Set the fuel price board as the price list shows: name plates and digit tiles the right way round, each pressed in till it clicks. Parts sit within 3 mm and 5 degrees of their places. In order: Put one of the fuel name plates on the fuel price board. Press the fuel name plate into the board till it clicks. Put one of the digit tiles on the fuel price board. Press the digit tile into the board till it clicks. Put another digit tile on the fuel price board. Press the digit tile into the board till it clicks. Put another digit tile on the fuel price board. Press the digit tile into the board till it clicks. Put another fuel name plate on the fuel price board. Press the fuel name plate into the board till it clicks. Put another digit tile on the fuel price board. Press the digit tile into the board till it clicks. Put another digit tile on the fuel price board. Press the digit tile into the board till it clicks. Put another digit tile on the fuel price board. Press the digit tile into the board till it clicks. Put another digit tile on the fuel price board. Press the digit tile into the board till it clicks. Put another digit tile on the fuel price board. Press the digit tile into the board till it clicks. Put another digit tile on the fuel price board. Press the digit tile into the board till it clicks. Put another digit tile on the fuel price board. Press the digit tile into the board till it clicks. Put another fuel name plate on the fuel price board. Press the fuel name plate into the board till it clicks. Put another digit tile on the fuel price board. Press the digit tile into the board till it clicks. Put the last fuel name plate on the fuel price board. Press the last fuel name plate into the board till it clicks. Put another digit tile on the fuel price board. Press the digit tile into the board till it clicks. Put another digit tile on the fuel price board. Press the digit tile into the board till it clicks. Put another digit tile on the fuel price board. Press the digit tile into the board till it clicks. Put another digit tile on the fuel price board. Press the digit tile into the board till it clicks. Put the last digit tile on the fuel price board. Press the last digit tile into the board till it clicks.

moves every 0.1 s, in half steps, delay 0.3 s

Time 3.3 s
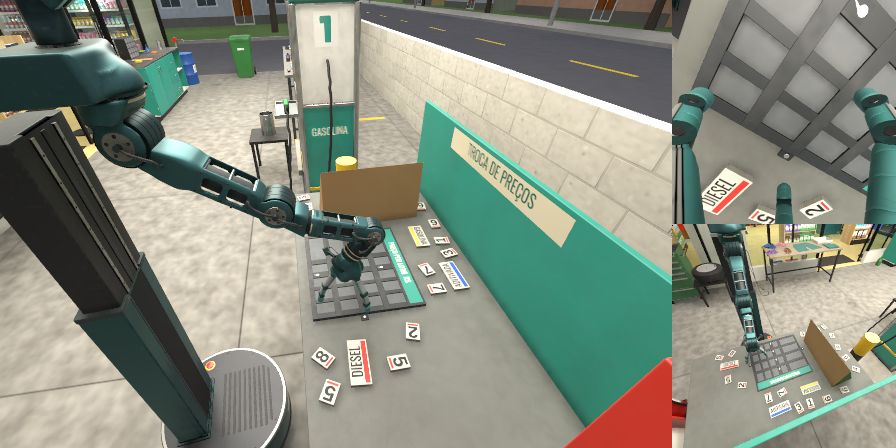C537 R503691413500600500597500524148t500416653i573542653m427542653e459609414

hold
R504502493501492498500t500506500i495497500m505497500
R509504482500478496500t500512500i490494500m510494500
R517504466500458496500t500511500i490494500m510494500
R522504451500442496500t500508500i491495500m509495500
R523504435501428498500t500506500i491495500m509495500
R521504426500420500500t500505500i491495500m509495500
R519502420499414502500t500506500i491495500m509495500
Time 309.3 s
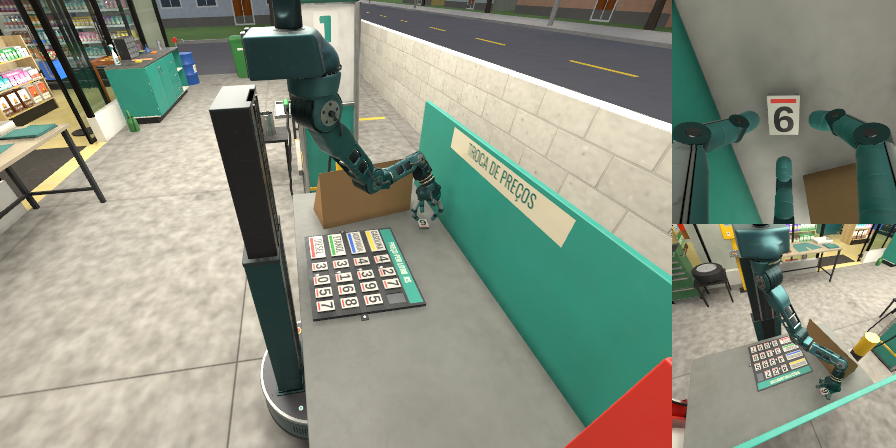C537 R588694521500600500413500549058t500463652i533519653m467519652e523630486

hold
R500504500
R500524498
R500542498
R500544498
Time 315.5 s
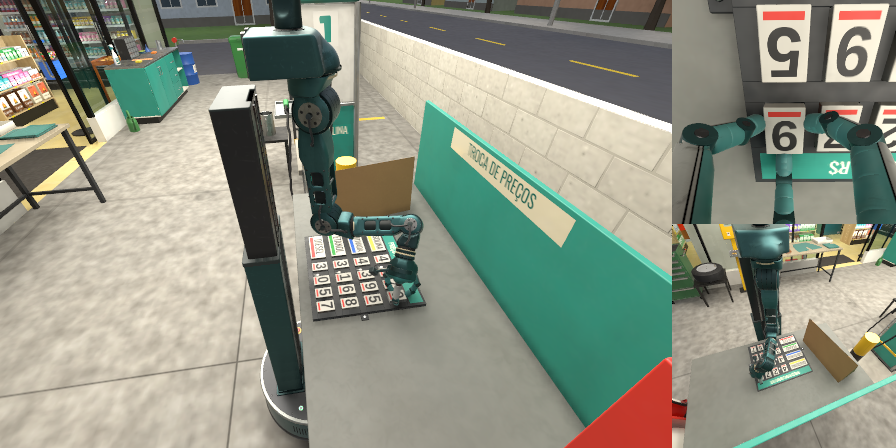C537 R545700418500600500537501593044t500470652i527516652m475514652e488646451

Rt500498500i503502500m498501500
Rt500498500
Ri504502500m498501500
hold
Ri504502501
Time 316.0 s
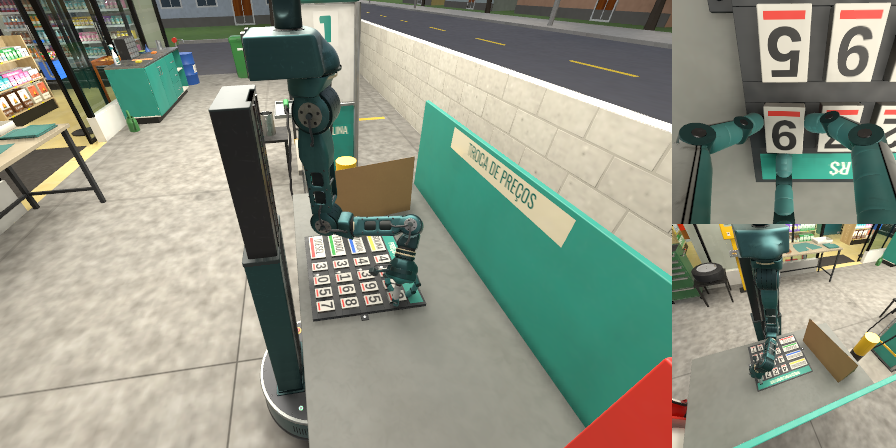C537 R545700418500600500537500593048t500467652i528516652m473516652e488646451

R500498500i504503501
R500486500i505503501
R500476500t500503500i500500501m502499500
R499480502t500508500i493496501m507496500
R496492501t500512500i490494500m510494500
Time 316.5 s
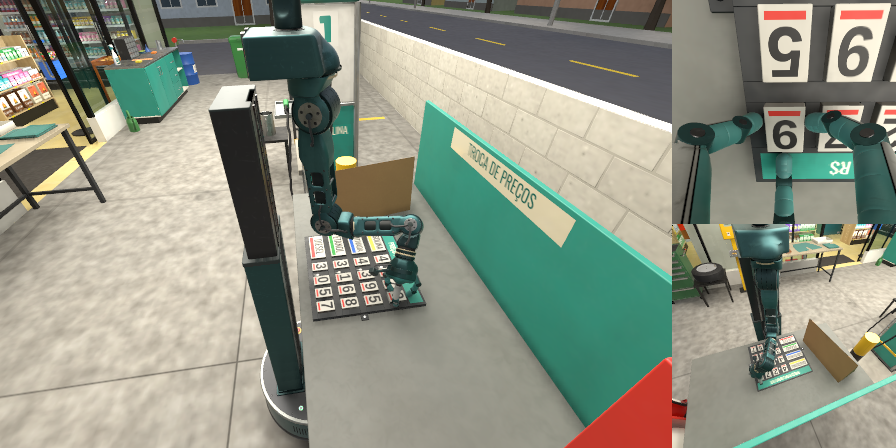C537 R545700418500600500537500593050t500466652i529517652m472516652e488646451

Rt500510500i489494500m509495500
R496500499t500505500i495497500m505497500
Rt500501500m501500500
R498502500t500504499i495497498m505497498
Rt500501500i497499500m501500500
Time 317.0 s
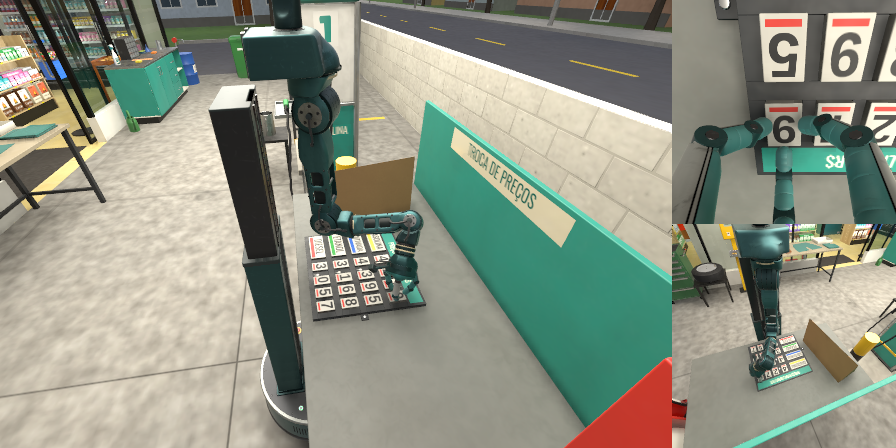C537 R545697418500600500537501593028t500478652i521512653m481511653e488646451

R500504500t500503499i495497498m504498498
R502508500t500499501i500500501m499501501
R500514500i501500500
R500520500
R500528500502500500500t500499500
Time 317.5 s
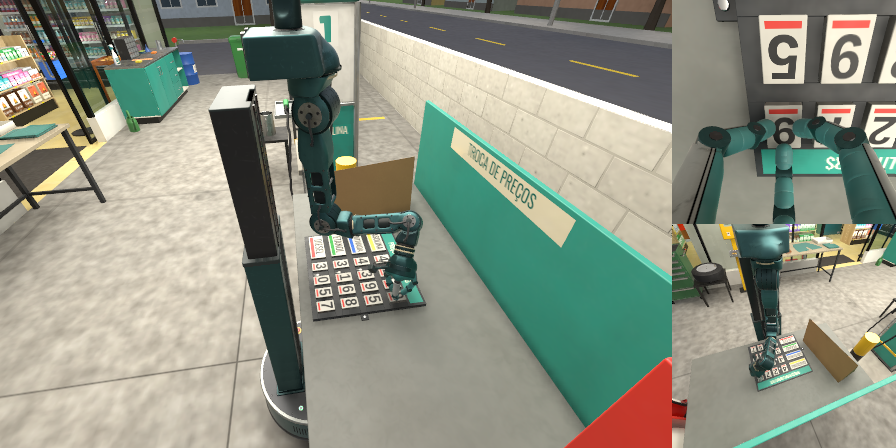C537 R544697418500600500537501593020t500481652i516509652m485509651e488646451

R500528500m498501501
R500528500i501501502
Ri502501501m499501501
Rt500502500i497498500m504498499
R500522500t500503499i496498499m505497498
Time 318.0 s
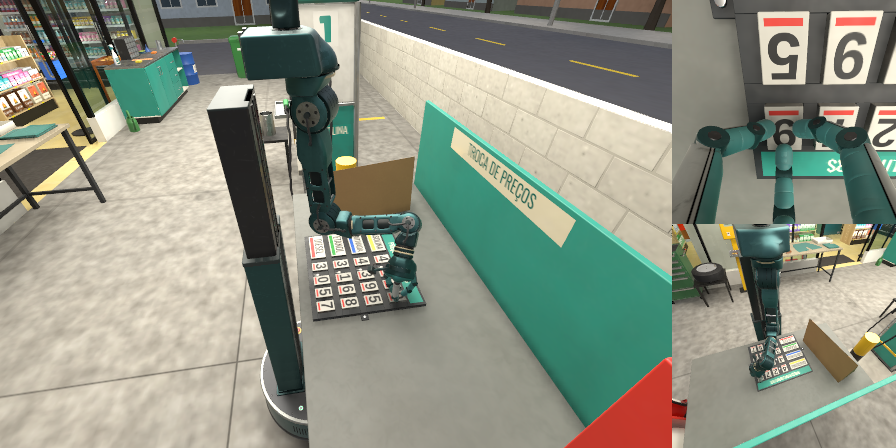C537 R544698418501600499537500593021t500481651i517510651m484509651e488646451

R500502500t500494501i504502501m497502501
R499480502500496502500t500477503i519511503m479512503
R493466514500480502500t500469502i530517502m468518502
R484460529499460504500t500473500i525515500m473515500
R475458541498438509500
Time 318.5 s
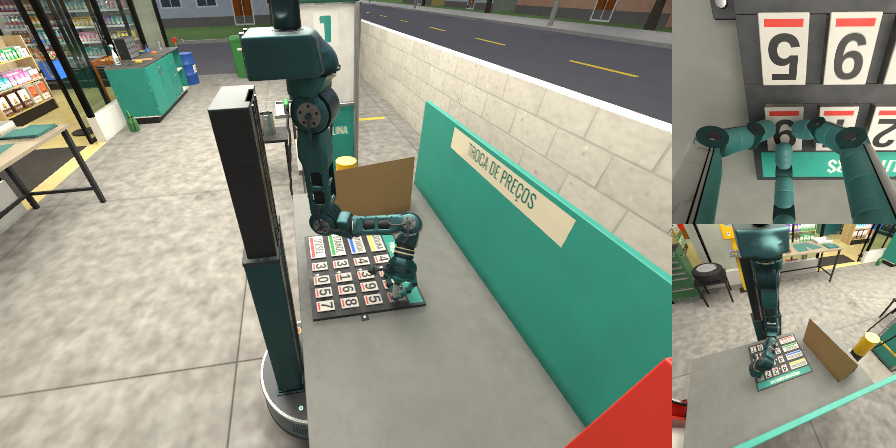C537 R544698418500600500537500593024t500478652i518510651m484509651e488646451

R471452549497422511500
R470450553496416516500
R471448550492416518500
R473448548489418523500
R472448546488420528500
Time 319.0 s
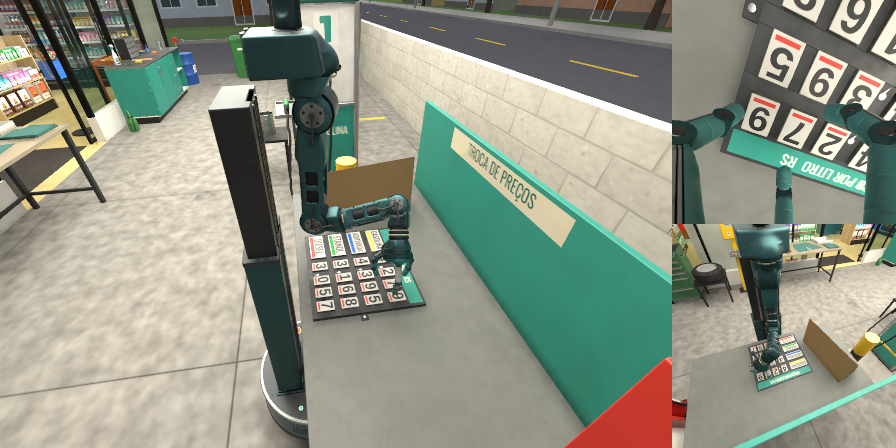C537 R539687427494600496490503599090t500446653i546527652m454527652e479646453

R472448544483422531500
R471450540480426534500
R474456535479436532500
R480464528480446528500
R486474518484462520500
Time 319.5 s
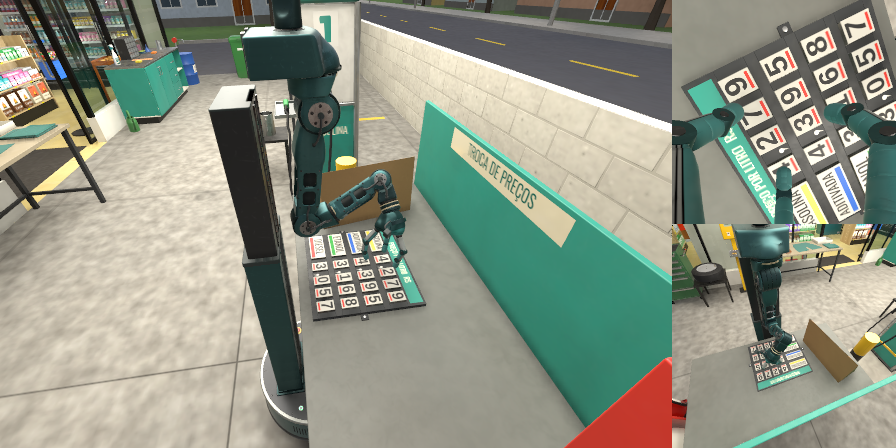C537 R532673438481595474426503568091t500446653i547527652m453527652e472645449

R490482511489476513500
R493492506494488508500
hold
hold
R500500500
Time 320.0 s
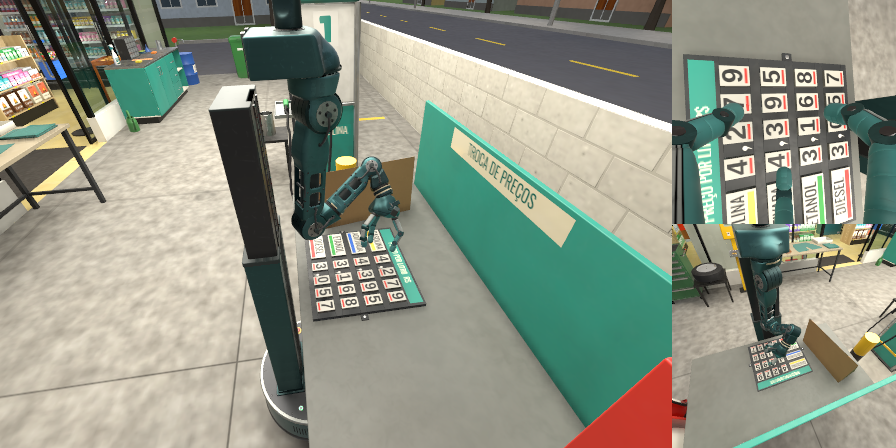C537 R527665443477585453407495536091t500446653i547527652m453527652e474645445

hold
hold
hold
hold
hold
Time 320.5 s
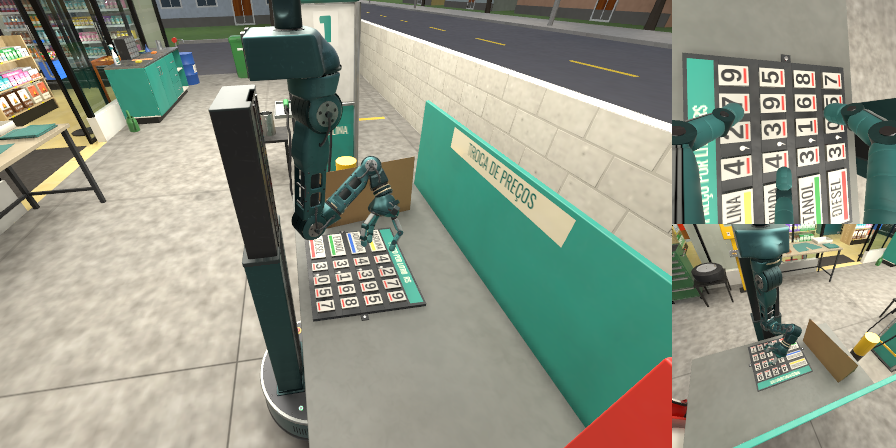C537 R527665443477585452407494535091t500446653i547527652m453527652e475645445

hold
hold
hold
hold
hold
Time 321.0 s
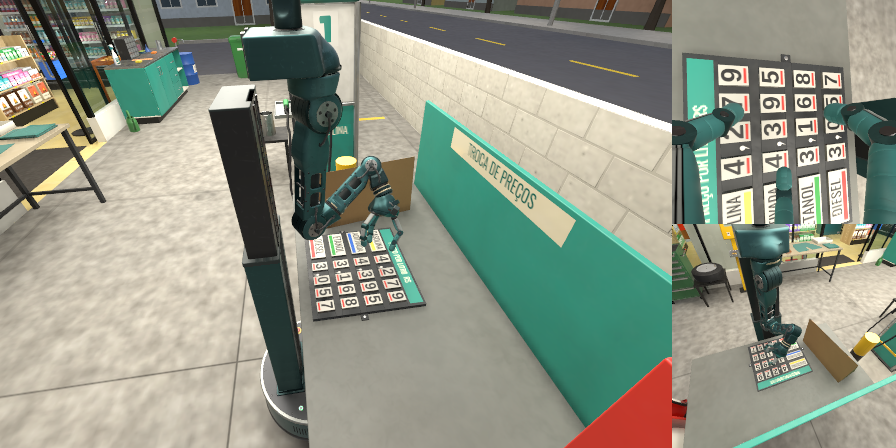C537 R527665443477585452407495535091t500446653i547527652m453527652e475645445

done
